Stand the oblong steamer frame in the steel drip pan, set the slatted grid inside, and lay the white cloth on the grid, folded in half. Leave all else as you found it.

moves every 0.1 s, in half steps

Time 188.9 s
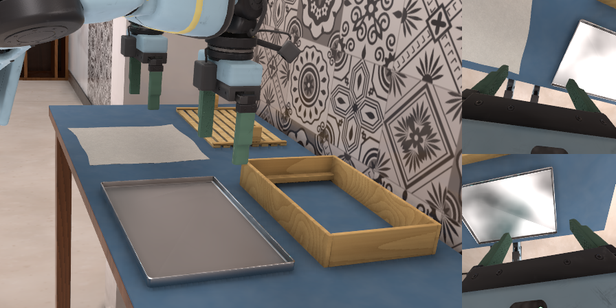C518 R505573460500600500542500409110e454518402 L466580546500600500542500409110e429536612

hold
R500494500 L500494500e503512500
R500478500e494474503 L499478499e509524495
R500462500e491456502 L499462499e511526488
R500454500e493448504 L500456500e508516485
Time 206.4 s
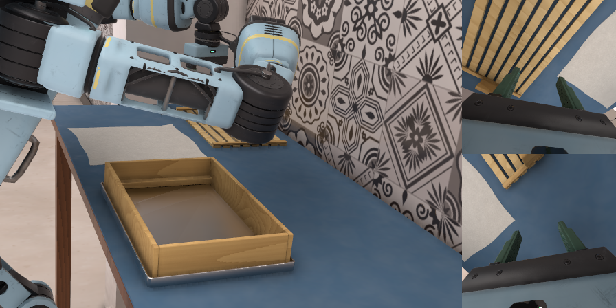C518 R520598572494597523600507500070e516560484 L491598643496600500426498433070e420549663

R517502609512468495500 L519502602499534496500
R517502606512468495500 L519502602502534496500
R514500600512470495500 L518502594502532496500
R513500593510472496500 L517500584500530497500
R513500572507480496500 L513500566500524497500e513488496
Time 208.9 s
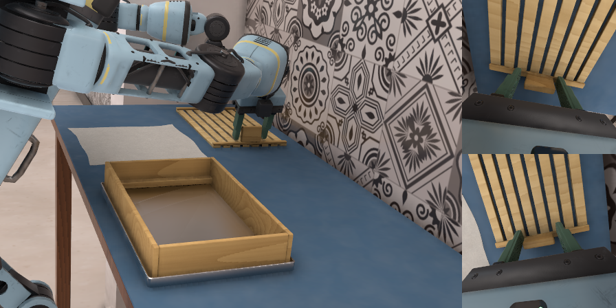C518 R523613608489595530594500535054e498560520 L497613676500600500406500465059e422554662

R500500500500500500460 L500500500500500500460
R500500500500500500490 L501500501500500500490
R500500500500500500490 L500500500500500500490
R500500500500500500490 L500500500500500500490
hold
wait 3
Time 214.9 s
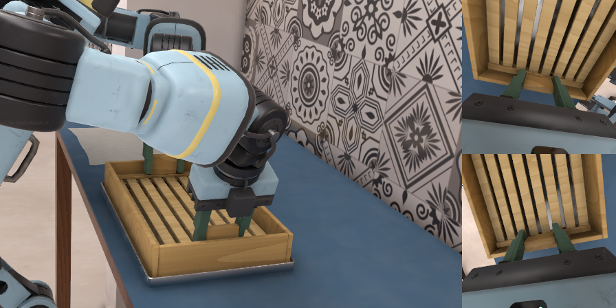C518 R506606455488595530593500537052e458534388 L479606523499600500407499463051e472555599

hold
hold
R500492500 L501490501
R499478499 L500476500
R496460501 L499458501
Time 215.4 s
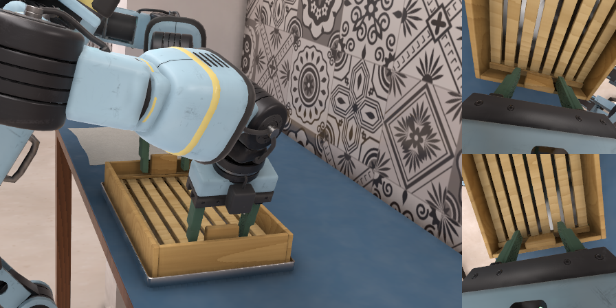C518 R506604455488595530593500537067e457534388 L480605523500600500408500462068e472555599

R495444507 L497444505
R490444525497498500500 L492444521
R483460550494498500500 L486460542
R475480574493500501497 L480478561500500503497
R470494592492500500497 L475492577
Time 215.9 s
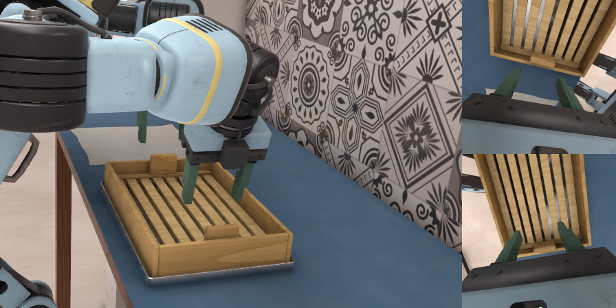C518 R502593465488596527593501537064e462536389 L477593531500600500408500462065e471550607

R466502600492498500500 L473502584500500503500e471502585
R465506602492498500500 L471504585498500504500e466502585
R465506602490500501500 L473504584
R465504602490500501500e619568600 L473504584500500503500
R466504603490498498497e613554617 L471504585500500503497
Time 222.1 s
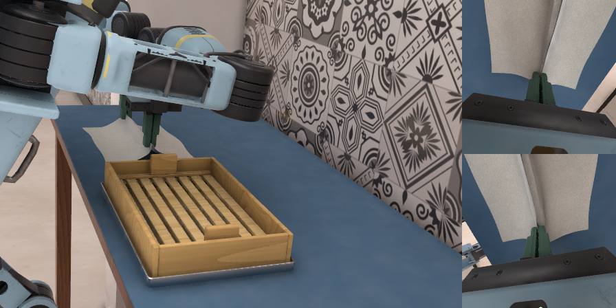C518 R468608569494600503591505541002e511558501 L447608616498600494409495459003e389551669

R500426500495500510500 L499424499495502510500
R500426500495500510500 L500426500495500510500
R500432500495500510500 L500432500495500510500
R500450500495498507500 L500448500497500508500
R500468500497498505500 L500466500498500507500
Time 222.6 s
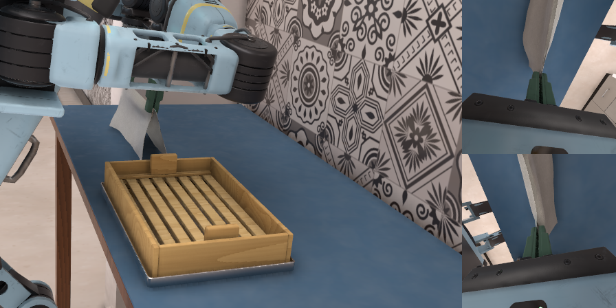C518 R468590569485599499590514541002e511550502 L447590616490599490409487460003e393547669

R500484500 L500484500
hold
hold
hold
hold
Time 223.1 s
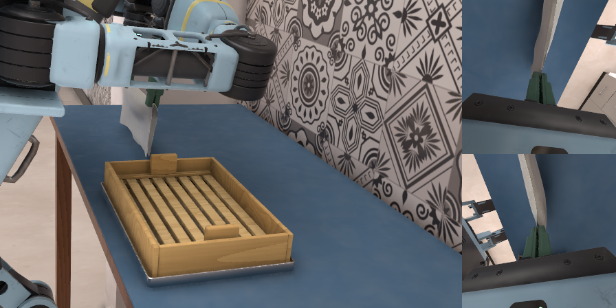C518 R468588569484599498590515542002e511549503 L447588616488599490409485460003e394546669

hold
hold
hold
hold
hold
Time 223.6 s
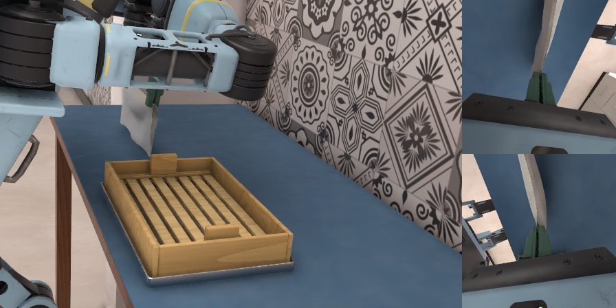C518 R468588569484599498590515542002e511550503 L447588616488599490409485460003e394546669

hold
hold
hold
R502492490 L502492490
R504482478500502500500 L504482478499500501500
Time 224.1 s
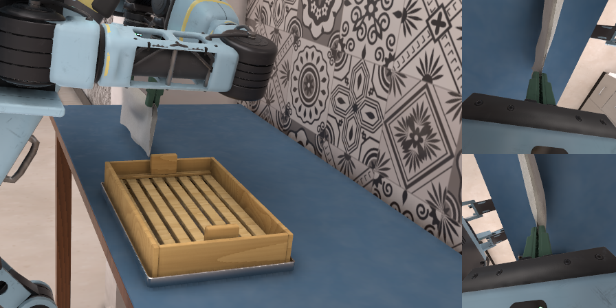C518 R468587568484599498590515542002e511549502 L447587615488599490409485460003e395546669

R508466461500502503500 L509466459496500501500
R510454445498502504500e520472453 L513452445496500501500e561480493
R512444430500502506500e525446432 L517442429494500503500e577472487
R516440419500502506500e523446420 L517440417493500504500
R519448410500502506500 L519448408494500503500
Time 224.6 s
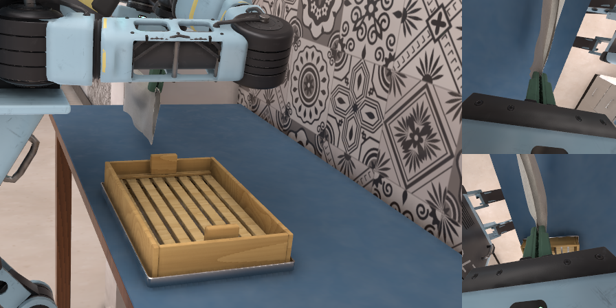C518 R471575553481598499590518540002e517540487 L450575600487598485410482461003e412541666

R519462405500502506500 L519462405494500503500
R520476399498502504500 L521478401494500503500
R520488396498502504500 L521490395494500503500
R521496392500500506500 L523496391494500503500e597482437
R523500391500500506500 L524500392493500501500e587482432
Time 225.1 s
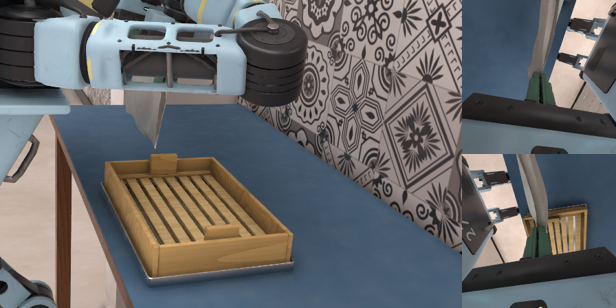C518 R476569526477597500590521539002e518541459 L456569572484597481410478462003e440536652

R522502389498502504500 L524500392493500501500
R520502391497502505500e464510373 L523500391493500501500
R521498392 L524500392494500503500
R521500392498502504500 L524502392494500503500
R521502392500502506500 L524502392494500500500
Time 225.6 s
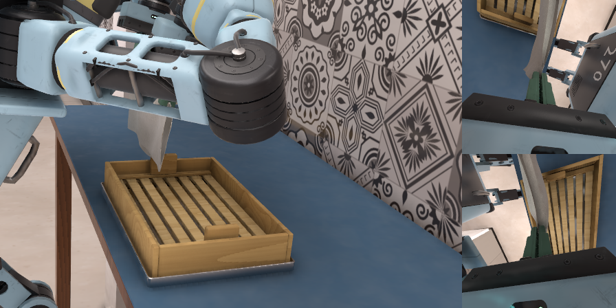C518 R482569496473596500590525537002e507544425 L462569543482595476411474463003e460534630

R521500392500502506500 L524500392494500500500
R523498394 L524500392493500501500e540492407
R521500395498500504500 L524500395493500501500e533492408
R519500405 L521500406494500500500e524494419
R517500420500502503500 L517500420494498500500
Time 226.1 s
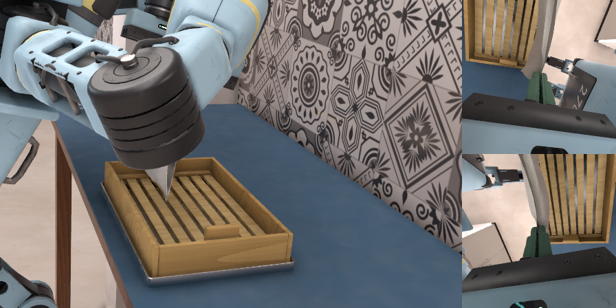C518 R487569468469595500589529536002e482543399 L468569515481594471411471465003e470532605

R514498444 L514500444
R508500464 L510502464497500500500
R504500483499500501500 L507500483
hold
hold
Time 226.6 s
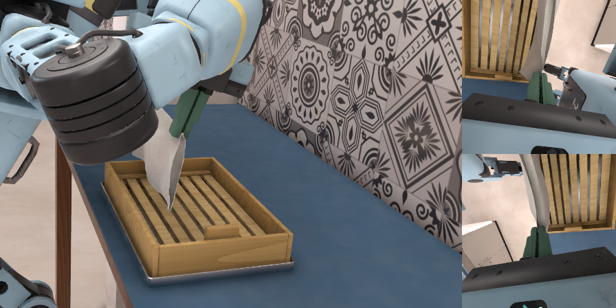C518 R489569459468595500589530535002e473541393 L470569506481593469411470465003e472532597

hold
hold
hold
R499512499 L499512499
R496526498 L496526498
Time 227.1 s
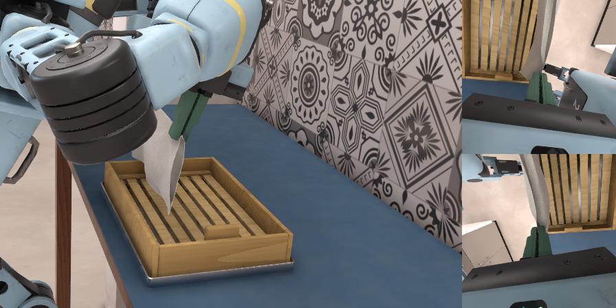C518 R489570459468595500589530535002e473541393 L470570506481593469411470465003e472532598

R495544497 L493544498
R495558497 L495558497
R500564500 L503564500500500503500
R511558503500500503500 L512560505498500504500e499534511
R525550510498500507500 L526552511497500505500
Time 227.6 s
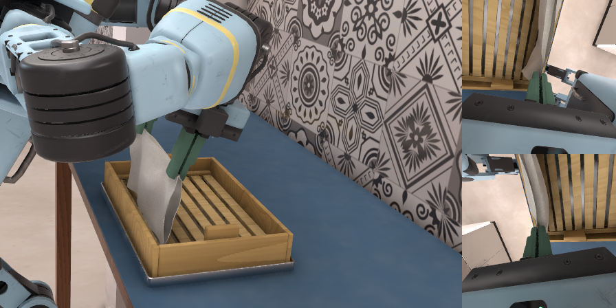C518 R490585459466594500588532535002e470541392 L471585506479593469412468466003e473541599

R535544515497500508500 L535544515495500507500
R539542516495500507500 L539542516497500508500
R542538516495500507500 L542538516497500508500
R542536516497500508500 L542536516497500508500
R543536518498500507500 L543536518497500508500
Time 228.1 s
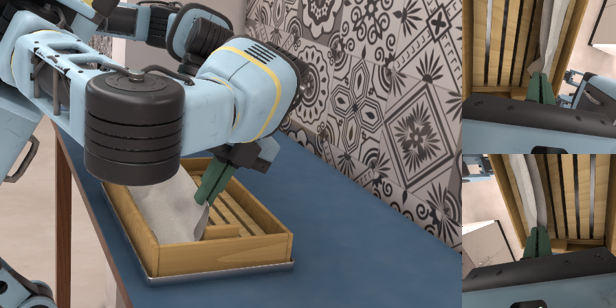C518 R501596463459591497585540534002e482548398 L482596510472589466414460467003e472550601

R544534517495500507500 L544534517497500508500
R544532517495500507500e539518532 L546532518497500508500
R544530517497500508500e538518533 L543530518498500507500
R542526516498500507500 L539528516498500507500e499512493
R530520513497500505500 L531520510497500505500
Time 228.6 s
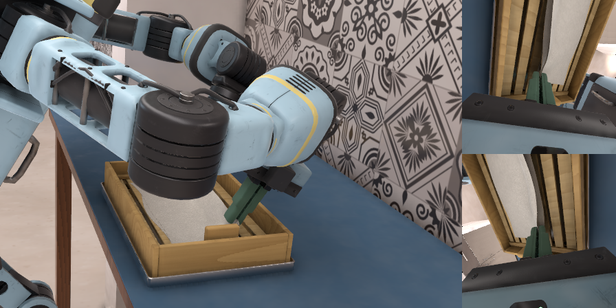C518 R512604468452587494582547533002e492554407 L493604515465586463418453468003e471557600

R519514510 L521512508
R508508503 L510506505
R503502500 L504502502500498500500
hold
hold
hold
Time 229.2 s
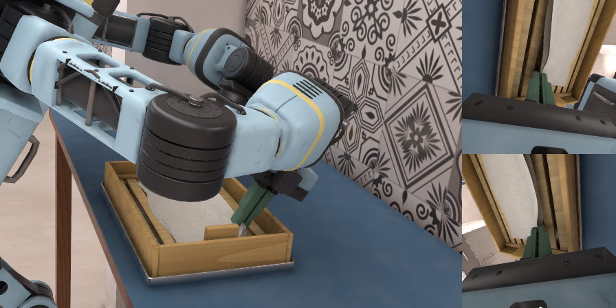C518 R514606468452587493582548532002e494556410 L495606515464586463418452468003e471558599

R500500500500500500518 L500500500500500500517
hold
hold
hold
R500498500 L500498500
R503492500500500503500 L501492501
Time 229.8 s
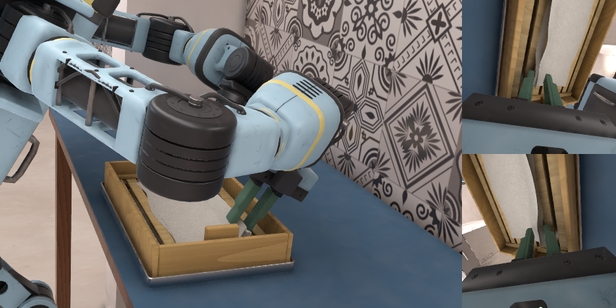C518 R514605468452587493582548532020e494556410 L495606515464585463418452468020e471558599

R505484503500500503516 L505484503500500503517
R510470505499500501500 L508468503
R510452505500500500539 L510452502499500501535
R501434501503500495500 L501434499502500493500
R493420495505500485521 L493420495507500483519e504438510
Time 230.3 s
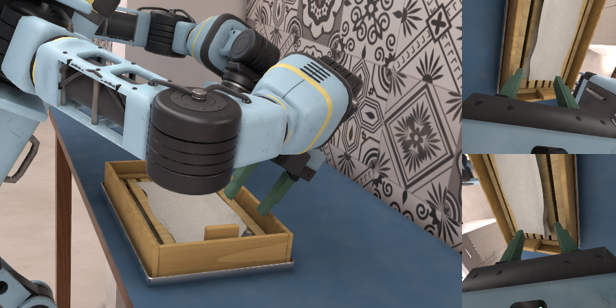C518 R516595469452587494582547533059e496553411 L497595516465586463418452468059e472553599

R486412494508500479500 L486412496510502478500e502428509
R485416495510500478500 L485414495510500478500e500430506
R489436497508500482500 L488434495507500483500e499444501
R492458497505500488500 L492458497503500489500
R497478497 L499480499
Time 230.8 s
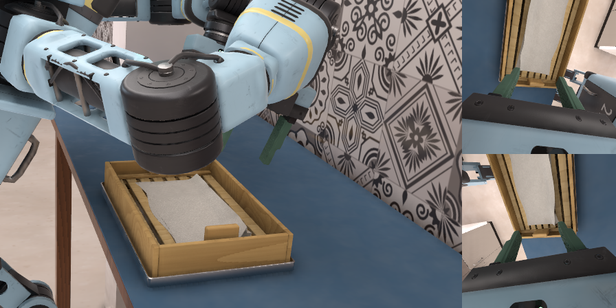C518 R512576468468595500589530535070e491546405 L493576515480593469411469465070e472537601

R500494500 L500494500501500499500
hold
hold
hold
hold
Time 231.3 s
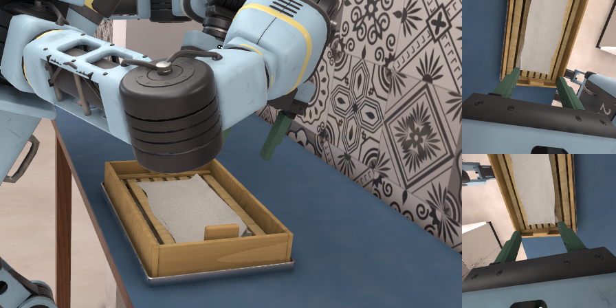C518 R512575468468595500589530535070e491546405 L494575515481593469411470465070e472536600

R500500500
hold
hold
hold
hold
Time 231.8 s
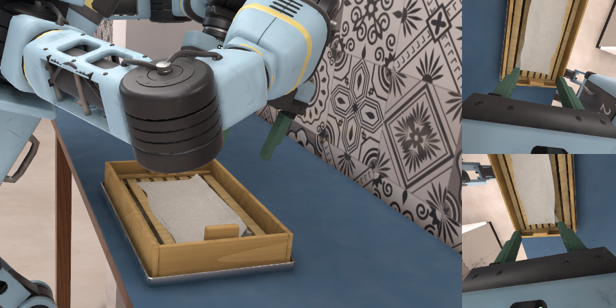C518 R512575468468595500589530535070e491546405 L494575515481593469411470465070e472536600

done
